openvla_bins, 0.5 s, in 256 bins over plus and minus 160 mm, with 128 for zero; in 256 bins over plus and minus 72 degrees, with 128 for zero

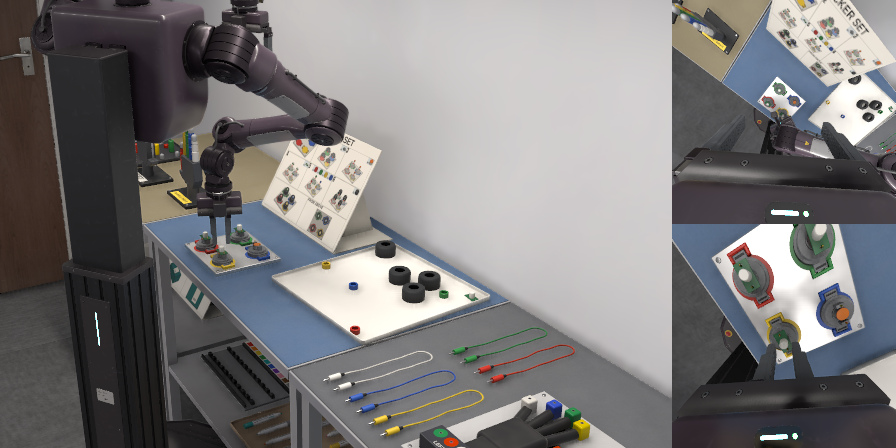R -293 38 2241, 0 92 39, 99 -6 14, 22. L -227 -419 2232, 0 92 38, 91 16 -38, 110. Base. Camera 971, 0 -92 -38

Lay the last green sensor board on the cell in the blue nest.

128 123 126 128 128 128 51 128 128 128 128 128 128 255 128 128 128
